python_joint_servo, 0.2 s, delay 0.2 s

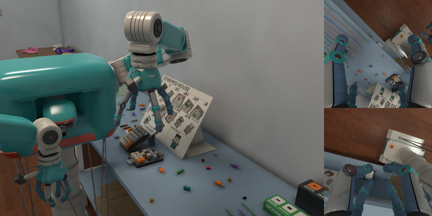R joints 97 39 -96 119 -90 68 127, 341 -88 122, 1 -1 -100, -87 49 -1, 29, tips 0 -21 123, 22 0 123, 0 21 123, -21 0 123. L joints 111 39 -73 65 -71 106 -37, 513 125 406, 0 0 -100, 0 -100 0, 126, tips 0 73 123, 73 0 123, 0 -73 123, -73 0 123. Torso joints 437. Base. Camera 1138 -181 702, -81 46 -37, 49 87 1
right.servo_j([1.691, 0.688, -1.669, 2.085, -1.576, 1.187, 2.221])
right.gripper.move(0.029)
right.move_thumb(0.000, -0.021, 0.123)
right.move_index(0.022, 0.000, 0.123)
right.move_middle(0.000, 0.021, 0.123)
right.move_ring(-0.021, 0.000, 0.123)
left.servo_j([1.936, 0.685, -1.266, 1.137, -1.235, 1.854, -0.645])
left.gripper.move(0.126)
left.move_thumb(0.000, 0.073, 0.123)
left.move_index(0.073, 0.000, 0.123)
left.move_middle(0.000, -0.073, 0.123)
left.move_ring(-0.073, 0.000, 0.123)
torso.move(0.437)
base.move(0.000, 0.000, 0.000)

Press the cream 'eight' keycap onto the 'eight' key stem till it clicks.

right.servo_j([1.689, 0.687, -1.669, 2.079, -1.575, 1.187, 2.216])
right.move_index(0.021, 0.000, 0.123)
right.move_middle(0.000, 0.022, 0.123)
left.servo_j([1.936, 0.681, -1.268, 1.128, -1.237, 1.854, -0.650])
base.move(-0.111, 0.000, 0.000)
